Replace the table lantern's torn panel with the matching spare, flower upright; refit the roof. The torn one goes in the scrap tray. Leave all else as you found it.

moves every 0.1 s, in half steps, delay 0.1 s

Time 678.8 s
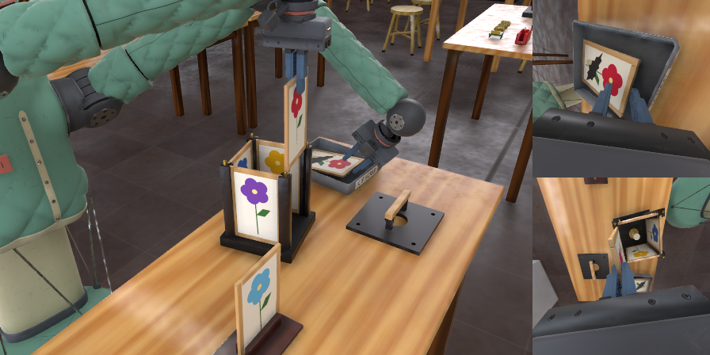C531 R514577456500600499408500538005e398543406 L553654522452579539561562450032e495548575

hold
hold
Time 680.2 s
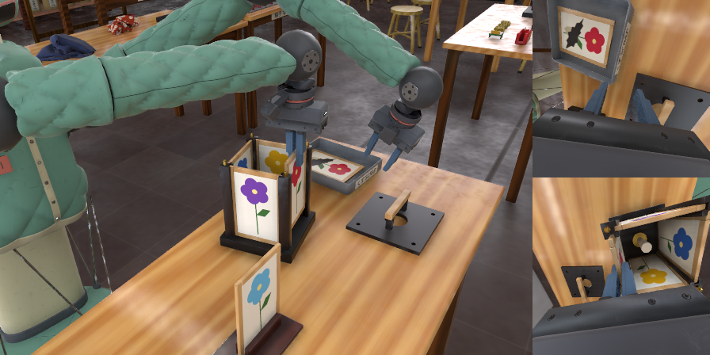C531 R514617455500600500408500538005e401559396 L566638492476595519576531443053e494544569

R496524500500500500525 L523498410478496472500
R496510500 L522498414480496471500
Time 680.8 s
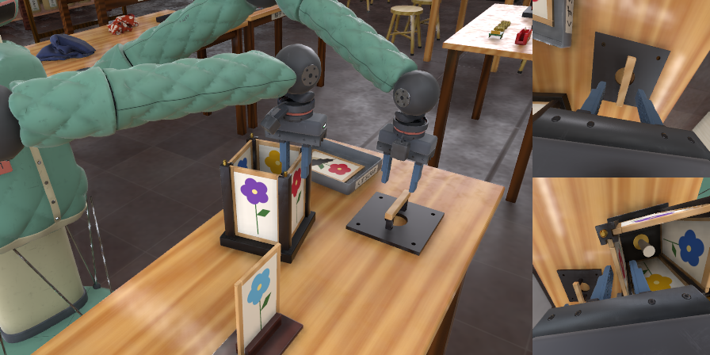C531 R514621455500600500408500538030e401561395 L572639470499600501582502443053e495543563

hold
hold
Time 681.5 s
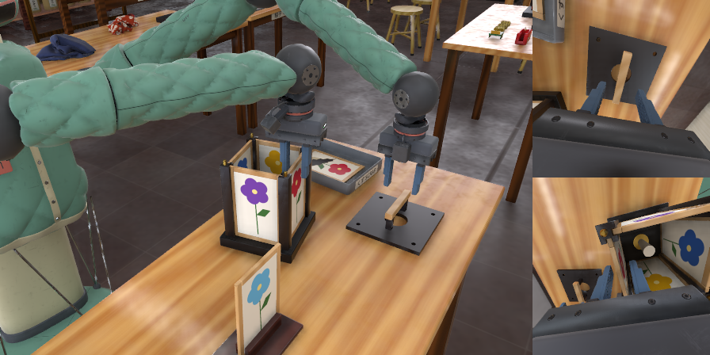C531 R514620455500600500408500538030e401560395 L573640469500600500582500443053e495544562

R497440499 L496558501
R493424492500500500503 L496566500
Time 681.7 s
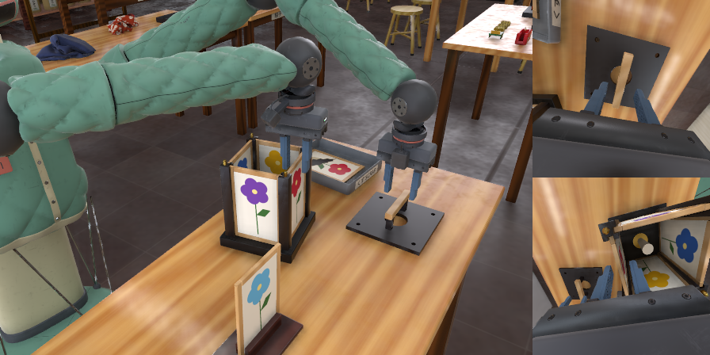C531 R514615455500600500408500538030e401558396 L573646469501600501583500444040e496546562

R486420475 L496560501
R477430453500500500503 L498542501
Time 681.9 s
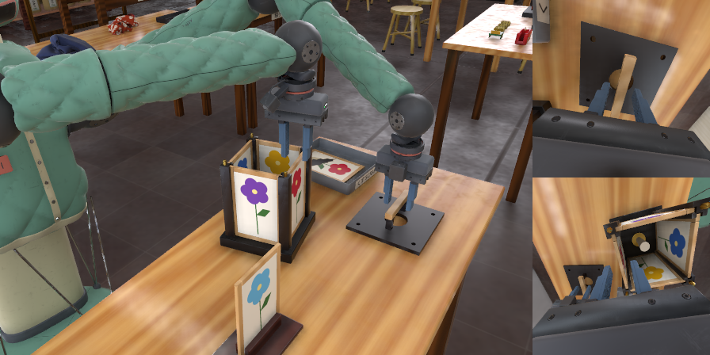C531 R513606453500600500408500538033e399555396 L572654469500600501583500444040e498548561

R467454427e472490466 L497518499
R457472407500500500505 L496504500500500500460
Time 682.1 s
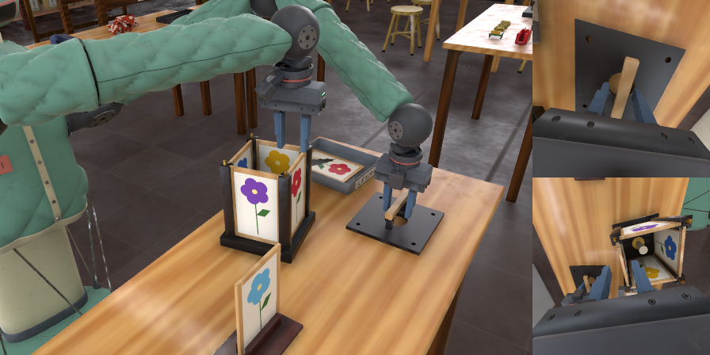C531 R510601446500600500408500538036e395552392 L573657469500600500583500444040e498549560

R454482398
R455484397500500500504
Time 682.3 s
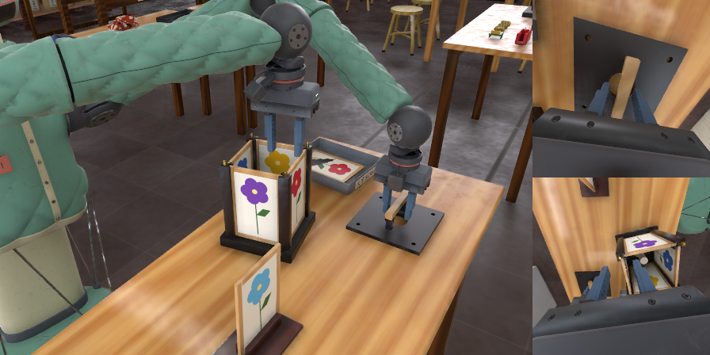C531 R506599435500600500408500538041e389551384 L572657469500600500583500444026e498549560

R457486401
R456484399500500500503
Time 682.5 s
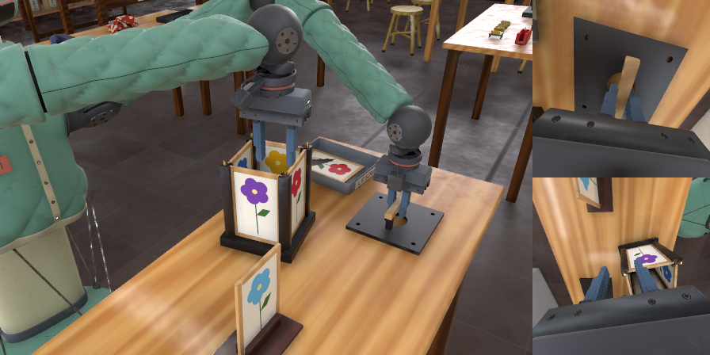C531 R502598425500600500408500538045e383551378 L572657469500600500583500444016e498549560

R458484405e464508456
R462486414
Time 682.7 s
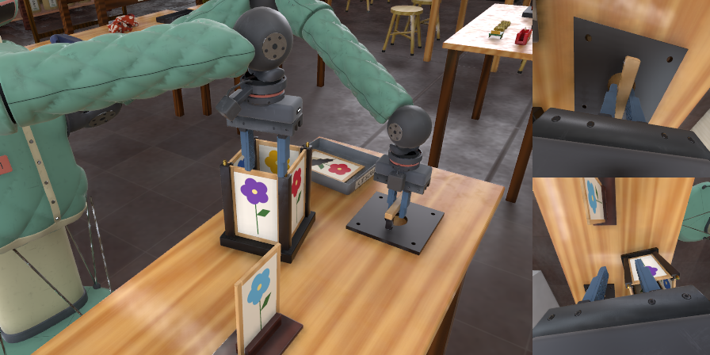C531 R498597415500600500408500538048e378551372 L572657469500600500583500444016e498549560

R470488434
R478492455
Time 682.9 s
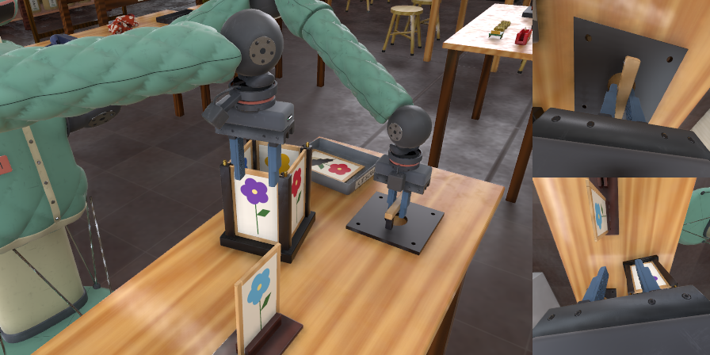C531 R495596407500600500408500538048e373551368 L572657469500600500583500444016e499550560

R488494481
R495496493498500501503
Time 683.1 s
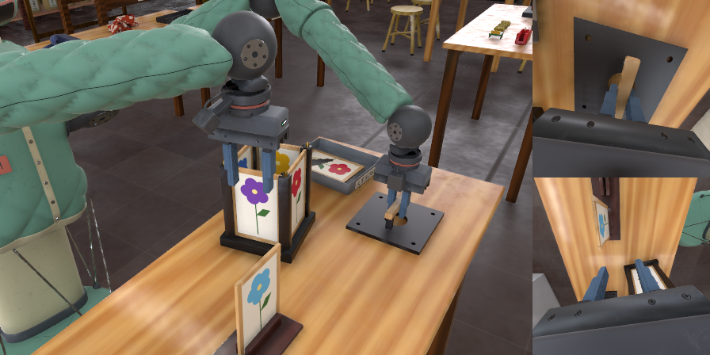C531 R493596404500600500408500538048e372551366 L572657469500600500583500444016e499550561

hold
hold
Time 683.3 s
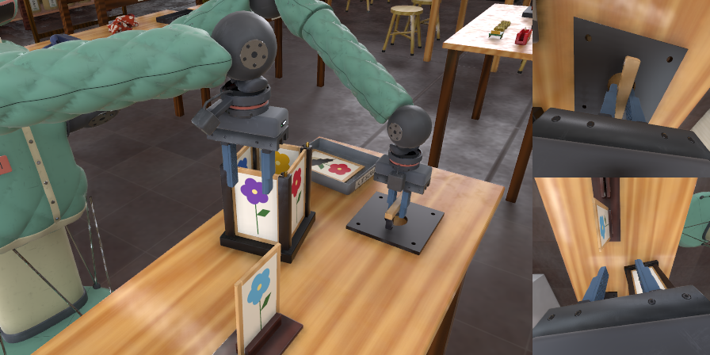C531 R494596404500600499408500538051e372551367 L572657469501600500583500444016e499549560

R496496501
hold
hold
